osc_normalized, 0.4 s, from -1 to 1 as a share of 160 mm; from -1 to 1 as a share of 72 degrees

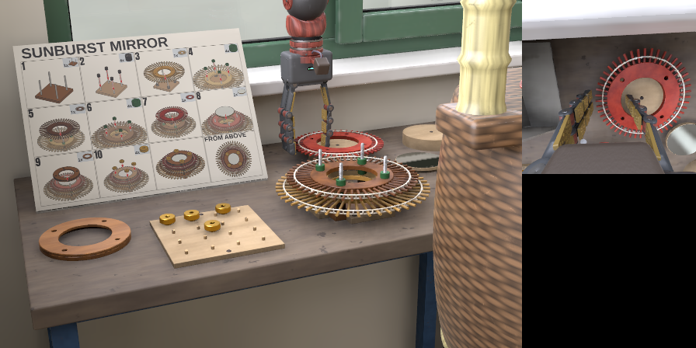R 699 139 43, 0 0 -100, 9 -100 0, 66. Camera -647 569 474, 92 -23 -33, -25 -97 -3

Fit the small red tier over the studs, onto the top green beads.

[-0.003, 0.003, 0.000, 0.000, 0.000, 0.000, 0.41]
